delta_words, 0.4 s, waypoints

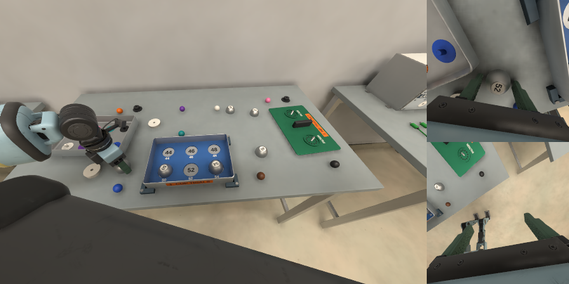R 461 136 105, 0 100 0, 97 0 -25, 110. L -332 450 258, -1 100 -1, 82 0 -58, 64. Base. Camera 1287, 0 78 63, 100 0 0

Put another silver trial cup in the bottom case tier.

R right 0 L right 0 tipaway 0 close 23
